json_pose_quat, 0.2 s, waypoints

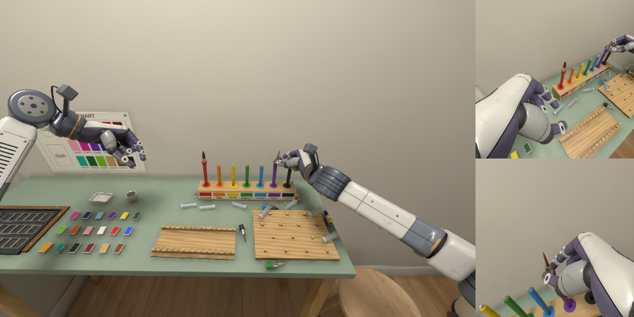R 723 -137 167, 51 73 -46, 85 -50 16, 0, tips 22 38 123, 16 59 126, 6 45 63, -10 43 56, -22 42 51. L 582 280 263, -25 -57 -79, -95 31 8, 13, tips 15 -27 124, 15 -66 126, 6 -43 74, -10 -40 66, -21 -39 60. Base. Camera 135 1 558, 84 1 -54, 1 -100 0
{"right": {"position": [0.723, -0.137, 0.167], "rotation": [0.196, -0.718, -0.462, -0.481], "gripper": 0.000, "thumb": [0.022, 0.038, 0.123], "index": [0.016, 0.059, 0.126], "middle": [0.006, 0.045, 0.063], "ring": [-0.010, 0.043, 0.056], "little": [-0.022, 0.042, 0.051]}, "left": {"position": [0.582, 0.280, 0.263], "rotation": [0.286, 0.565, -0.757, 0.160], "gripper": 0.013, "thumb": [0.015, -0.027, 0.124], "index": [0.015, -0.066, 0.126], "middle": [0.006, -0.043, 0.074], "ring": [-0.010, -0.040, 0.066], "little": [-0.021, -0.039, 0.060]}, "base": [0.000, 0.000, 0.000]}

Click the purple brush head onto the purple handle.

{"right": {"position": [0.725, -0.136, 0.150], "rotation": [0.193, -0.723, -0.464, -0.474], "thumb": [0.017, 0.051, 0.119], "index": [0.019, 0.040, 0.119], "little": [-0.021, 0.042, 0.051]}, "left": {"position": [0.585, 0.280, 0.262], "rotation": [0.287, 0.566, -0.757, 0.159], "thumb": [0.015, -0.026, 0.124]}}
